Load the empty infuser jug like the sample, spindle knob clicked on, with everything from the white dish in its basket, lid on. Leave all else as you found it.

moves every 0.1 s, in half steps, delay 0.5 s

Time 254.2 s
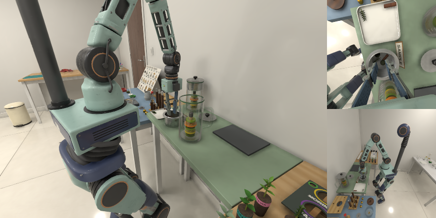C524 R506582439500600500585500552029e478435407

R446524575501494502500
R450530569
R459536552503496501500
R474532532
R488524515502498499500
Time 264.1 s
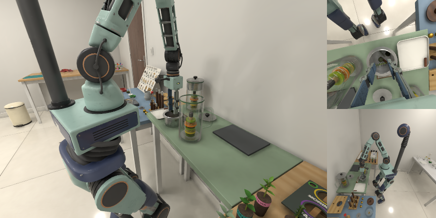C524 R509582435500600500451500587041e490437393

R500518500
R500510500500500500507
hold
hold
hold
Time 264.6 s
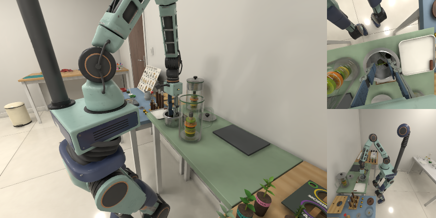C524 R509591435499600500451500587041e495442399

hold
hold
R500472500
R500446504499500498480
R496438531499502498500
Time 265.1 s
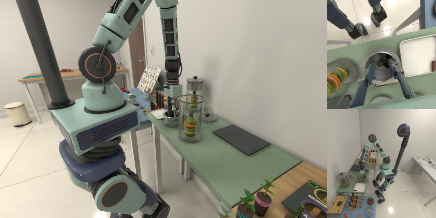C524 R509592435499600500451500587048e495443400

R490450564500502500500e483488498
R486476591501502502500
R484502600501504502500
R484516605
R483516603500504500500
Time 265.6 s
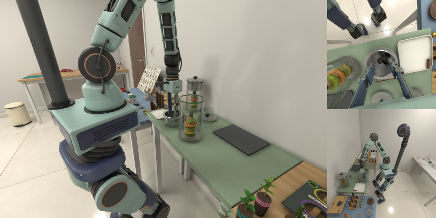C524 R509583437501600500452500588038e490438396

R483514603502504499500
R485516602502504499500
R487524592
R488532578502502499500
R493532548502502499500
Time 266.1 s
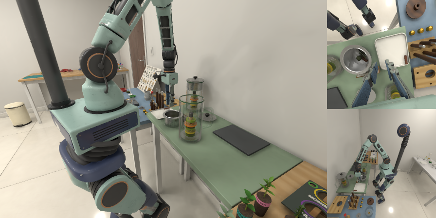C524 R505582464500600499454501589028e492445410

R498528519
R500516504
R501506502
hold
hold
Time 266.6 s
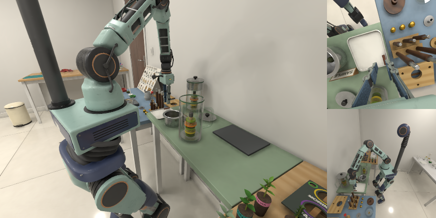C524 R502589486500600499456501590028e492456426

hold
R500500500500502500471
hold
hold
hold
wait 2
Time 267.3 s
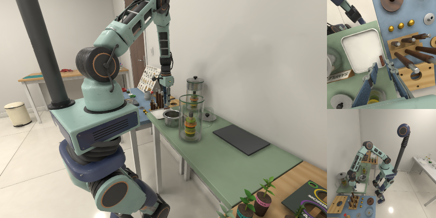C524 R502591486500600500457500590028e492457427

hold
hold
R500502500e509504495
R502514499e512510501
R505528497e509516509
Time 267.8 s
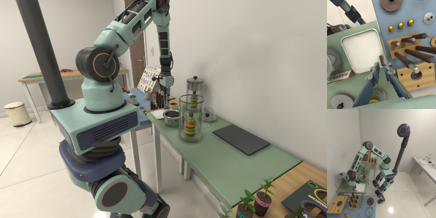C524 R502592486500600500457500590003e492457427

R504528498
R502522499
R501516497
R499516498
R495510498
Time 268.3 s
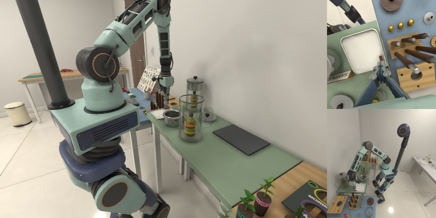C524 R502593486500600500457500590000e494459428

R488504495
R485502492
R485502492
R485504492
R485500492
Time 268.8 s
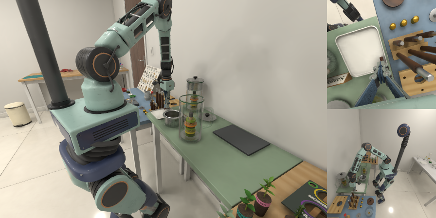C524 R502599486500600500457500590000e494462429

R490488494500502500500
R498476496500506500540
R501478497501520502540
R502490499501532502540
R500496500500536500540
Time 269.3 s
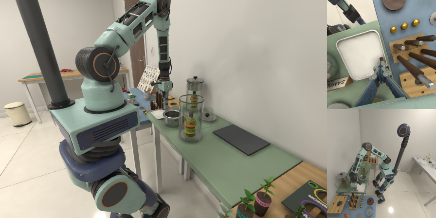C524 R499599484500600500457500590000e492460429

R498496501498536501539
R499496498498538501500
R502498499500538500500
R502498499500538500500
R499496498500536500500
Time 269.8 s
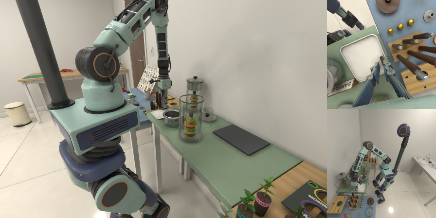C524 R498595483500600501474499596027e490456428

R500496500500536500500
R500496500500536500500
R502496499500538500500e494496501
R501496497500538500500
R501498497500536500500
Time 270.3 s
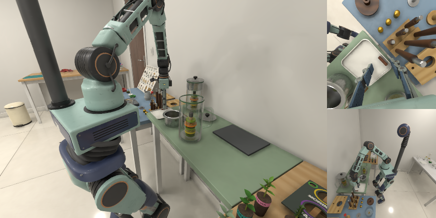C524 R498594483500600500509500600059e486455430

R499498498500536500500
R499498498500536500500
R499496498500536500500
R502496499500538500500
R500496500501538502500
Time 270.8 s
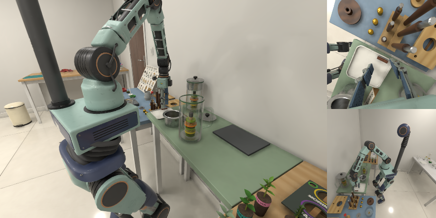C524 R498593483500600500543500590059e483454431

R501496497500538500500
R501496497500536500500
R499496498500536500500
R501498497500534500500
R500500500500520500500
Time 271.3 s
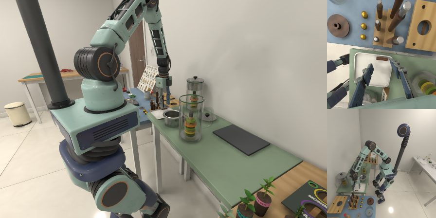C524 R498592482500600500571500570059e479453432

R500500500
hold
hold
hold
hold
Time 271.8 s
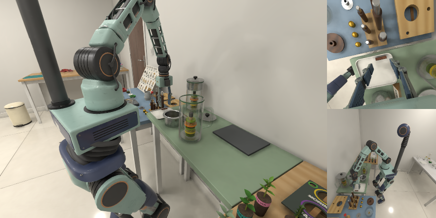C524 R498591482500600500590500543059e476452433

hold
R501522502500498500488
R501544502
R501546502500498500500
R500530500
R500514500
R500506500
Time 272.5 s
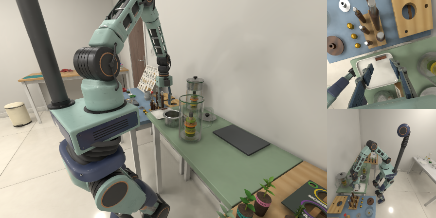C524 R499593482500600500590500543059e476453434

R500502500
R500502500500500500493
hold
hold
hold
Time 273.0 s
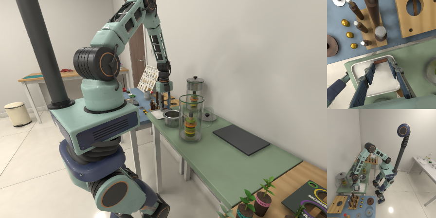C524 R499600482500600500590500544047e478457437

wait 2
R506478486e505482479
R510456468
R515444441
R517448419
R522454408
